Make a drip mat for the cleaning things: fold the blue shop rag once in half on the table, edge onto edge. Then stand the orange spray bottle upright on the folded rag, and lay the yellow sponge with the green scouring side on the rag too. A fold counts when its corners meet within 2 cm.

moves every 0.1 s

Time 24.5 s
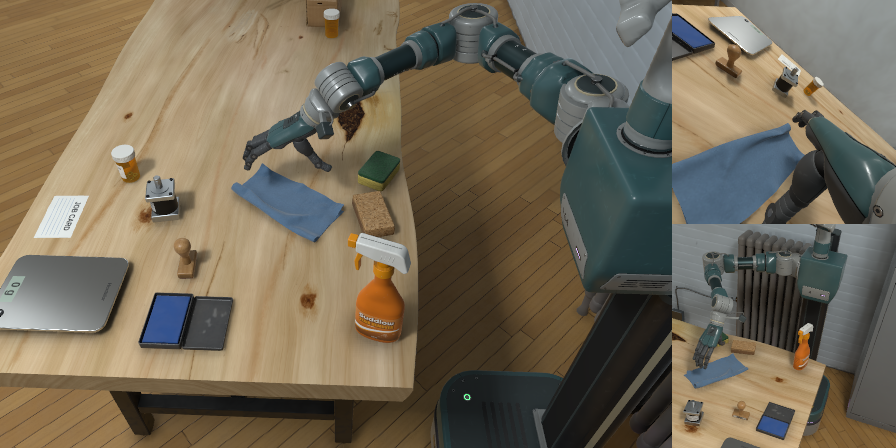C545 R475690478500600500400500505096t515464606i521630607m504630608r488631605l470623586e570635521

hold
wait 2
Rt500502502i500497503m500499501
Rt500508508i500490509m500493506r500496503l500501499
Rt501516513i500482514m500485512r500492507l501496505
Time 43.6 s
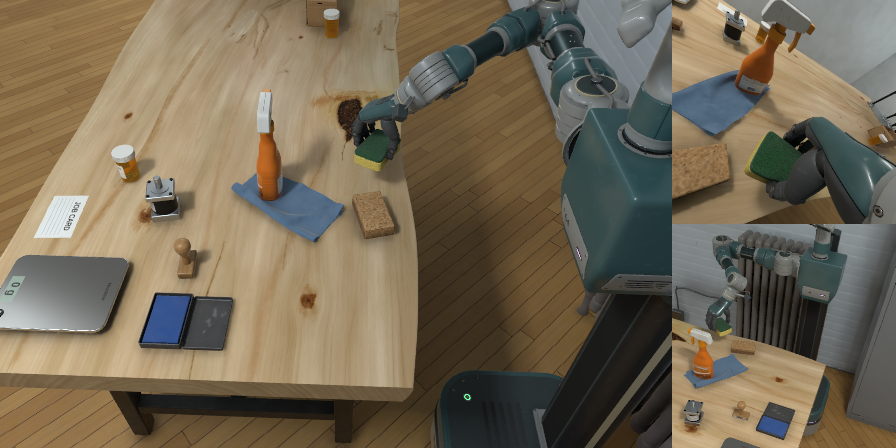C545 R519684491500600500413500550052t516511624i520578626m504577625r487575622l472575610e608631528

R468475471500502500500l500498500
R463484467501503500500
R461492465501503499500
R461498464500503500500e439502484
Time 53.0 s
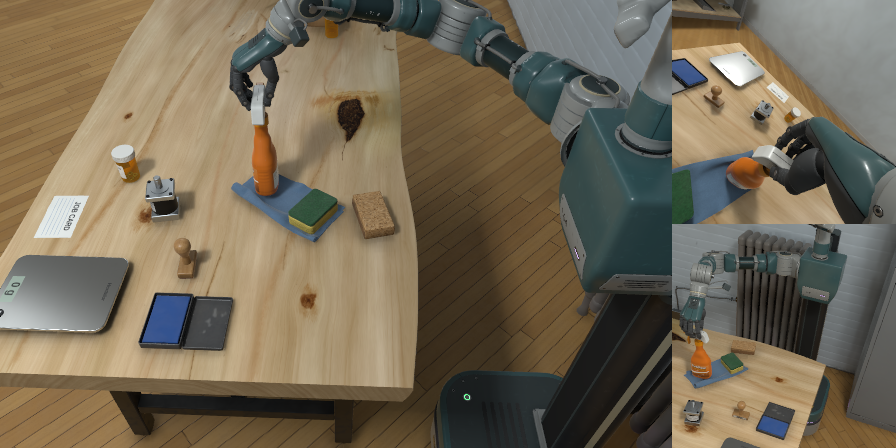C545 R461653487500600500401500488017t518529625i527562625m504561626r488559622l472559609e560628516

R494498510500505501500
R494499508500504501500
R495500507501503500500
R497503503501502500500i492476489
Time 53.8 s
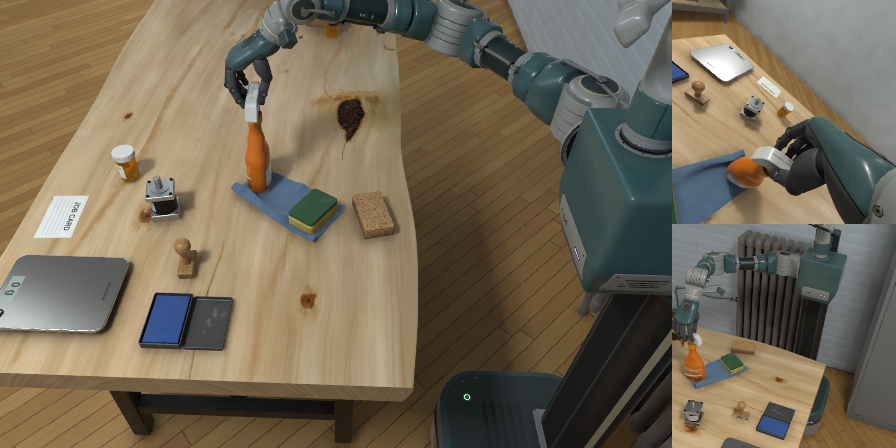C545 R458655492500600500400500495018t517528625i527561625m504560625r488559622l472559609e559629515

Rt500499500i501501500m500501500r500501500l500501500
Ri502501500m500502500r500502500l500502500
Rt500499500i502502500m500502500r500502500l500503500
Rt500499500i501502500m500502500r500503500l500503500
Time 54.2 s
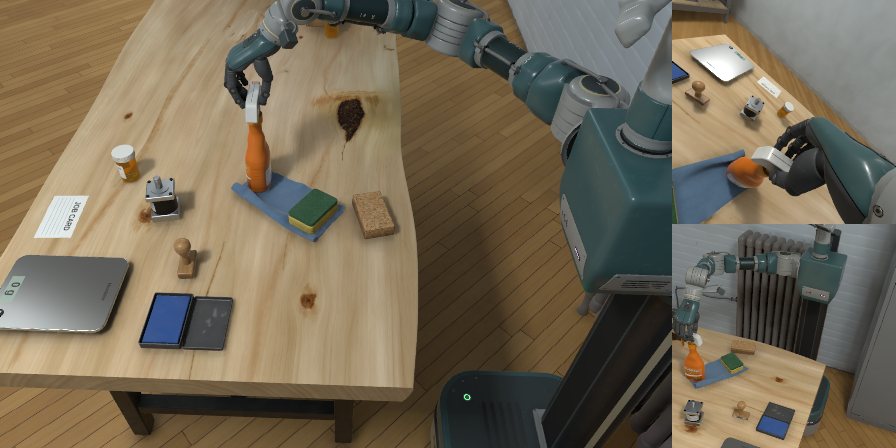C545 R458655492500600500400500495023t517525625i528563625m504562626r488561622l472561609e559629515

Rt499496499i500506500m500506500r500507500l500508500
Rt499493499i498511500m500511500r500510500l500511500
Rt498489499i497515500m500515499r500511500l500513501
Ri495511500r500511500l500512500
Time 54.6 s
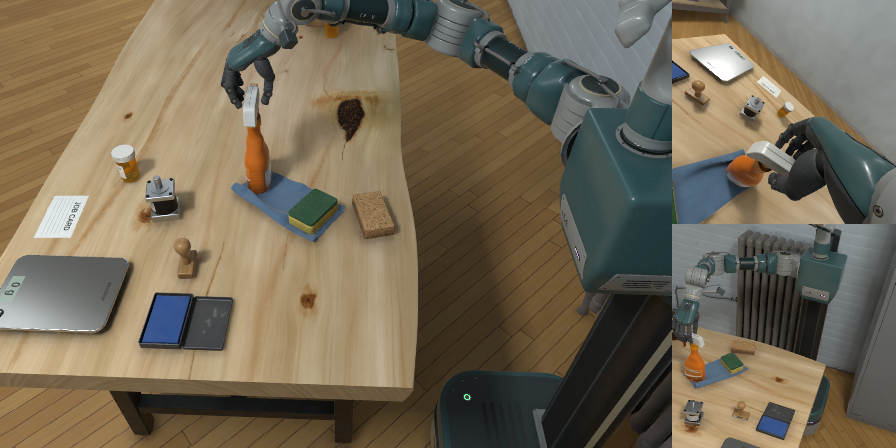C545 R458655492500600501400500495040t516519624i527574625m504573626r488571622l472572609e559629515

Rt499495500r500509499l500509500
Ri496501500m500502500
Rl500503500
Rt500501500r500501500
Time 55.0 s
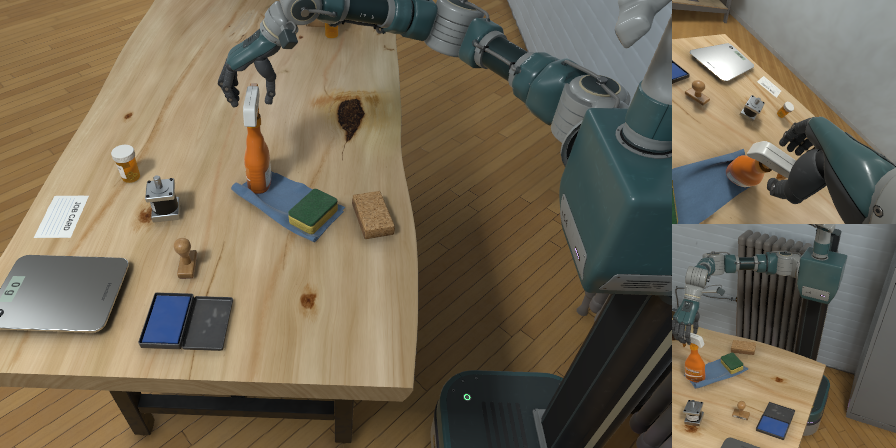C545 R458655492500600501400500495051t515513624i522579625m504579625r488580621l472581610e559629515

hold
hold
hold
R501490499e499493499
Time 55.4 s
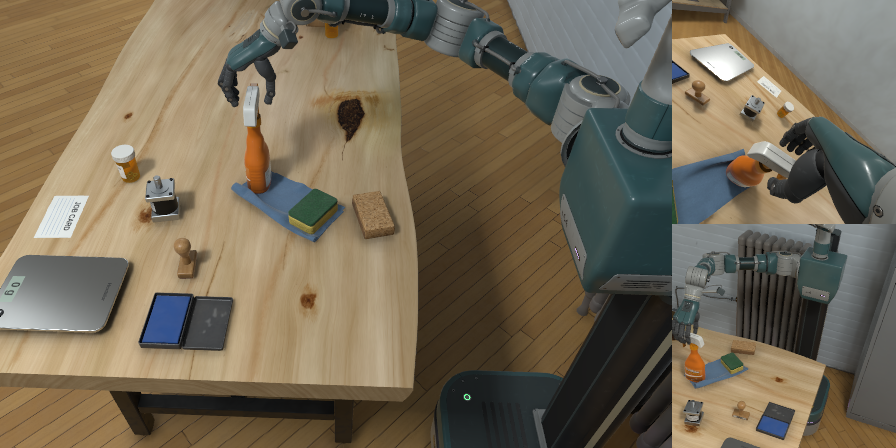C545 R458655492500600501400500495050t515514624i521579625m504579625r488580621l472582610e559629515

R501480499
R502470499
R505468501500501500500
R515473508500503500500
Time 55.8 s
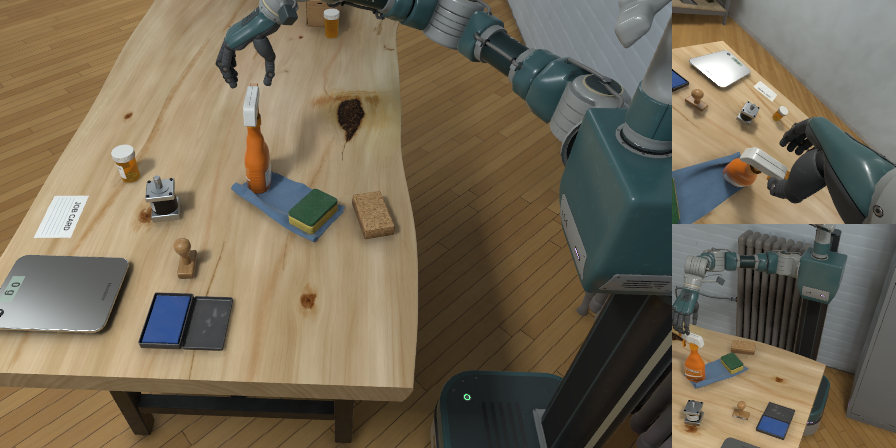C545 R459643493500600500400500496050t515514624i521579625m504579625r488580621l472582610e558624514

R527482515500506500500
R537491522500508500500
R542498524500508500500
R543506525500508500500
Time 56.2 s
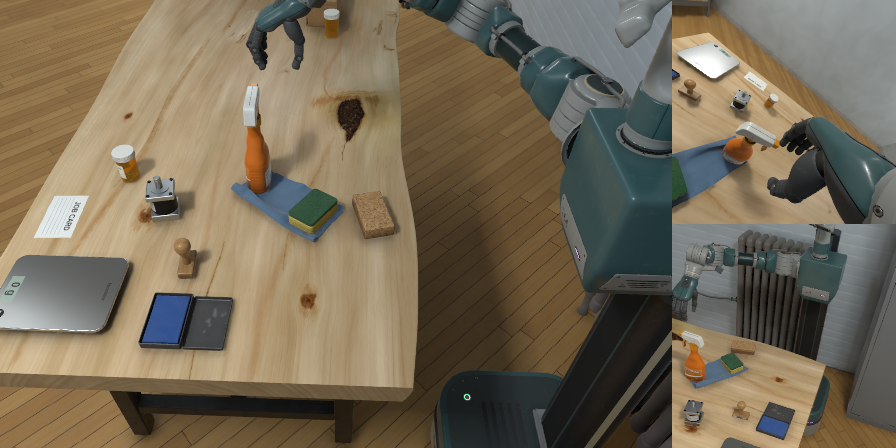C545 R474641502499600501400499507050t515514624i521579625m504579625r488580621l472582610e570624521

R542512524500508499500
R540518523500508499500
R537522521500507500500
R533524518499507500500
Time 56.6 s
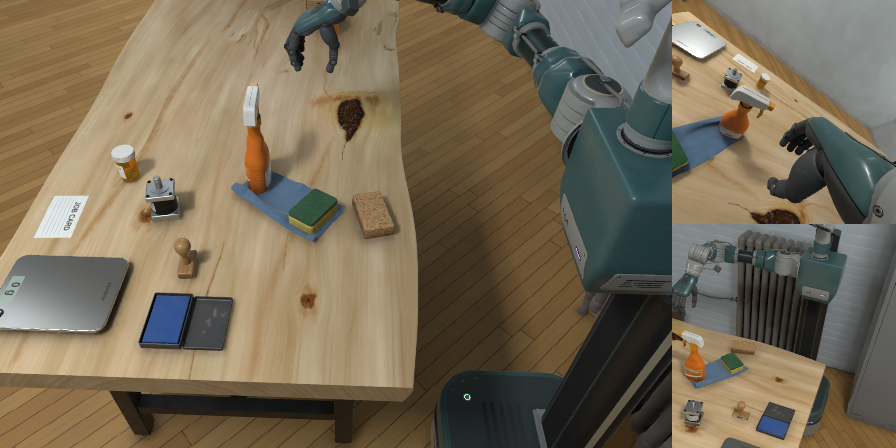C545 R491649512499600501402499518050t515514624i521579625m504579625r488580621l472582610e588628527

R528523516499506500500
R522519512500504499500
R517514509500503499500
R510508505500502500500
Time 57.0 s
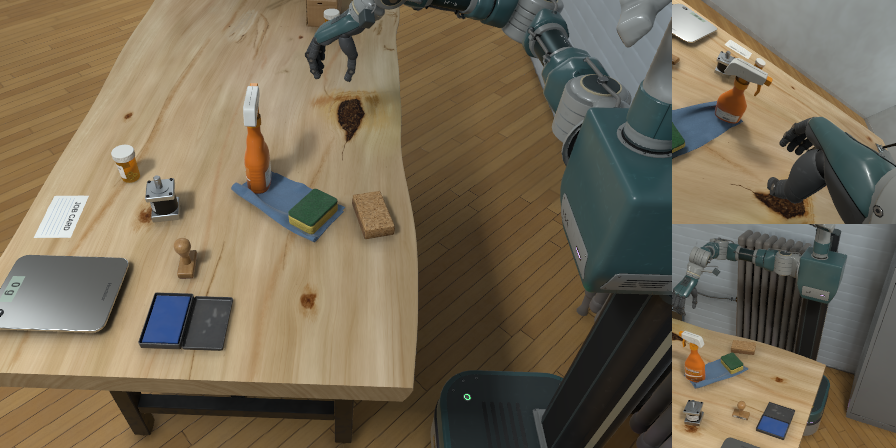C545 R499656518500600500403500524050t515514624i521579625m504579625r488580621l472582610e600629528

hold
hold
hold
hold
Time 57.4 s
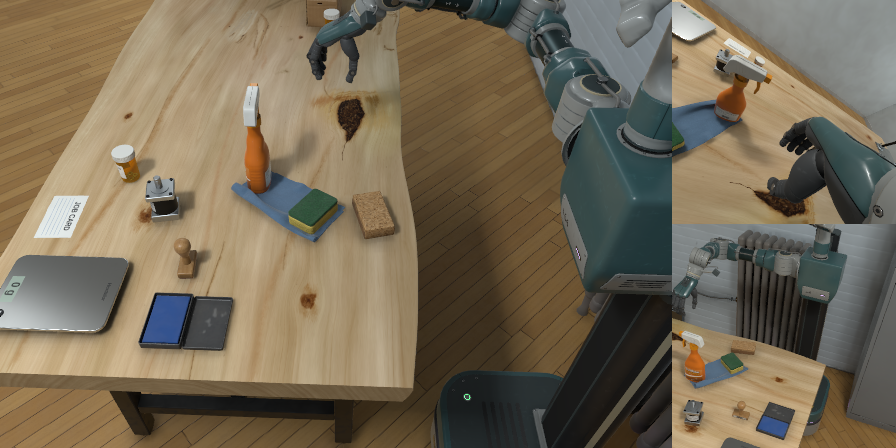C545 R499657518500600500403500525050t515514624i521579625m504579625r488580621l472582610e601630528

hold
hold
hold
hold
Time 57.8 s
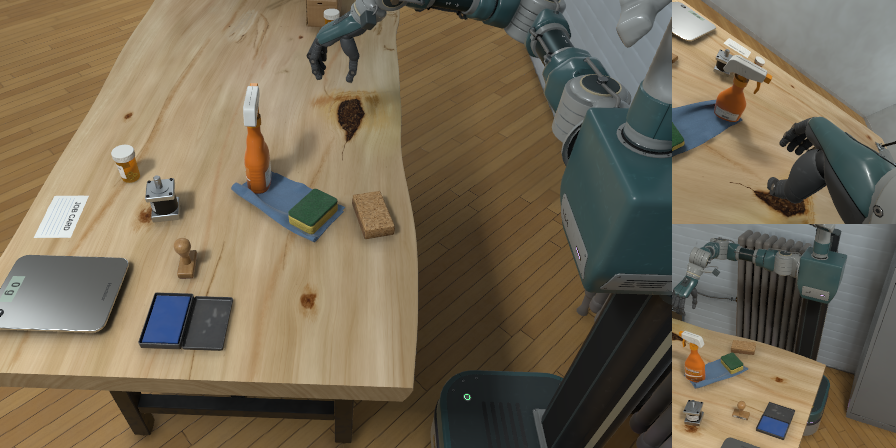C545 R499657518500600500403500524050t515514624i521579625m504579625r488580621l472582610e601630528

hold
hold
hold
hold
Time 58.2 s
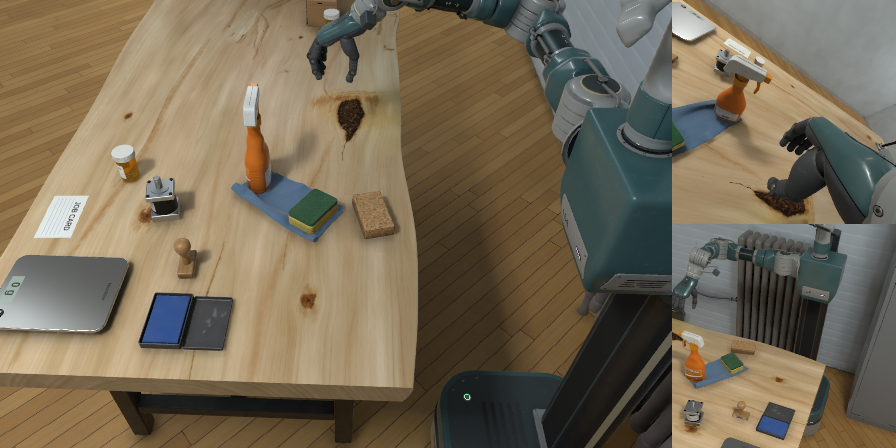C545 R499657518500600500403500524050t515514624i521579625m504579625r488580621l472582610e601630528

done
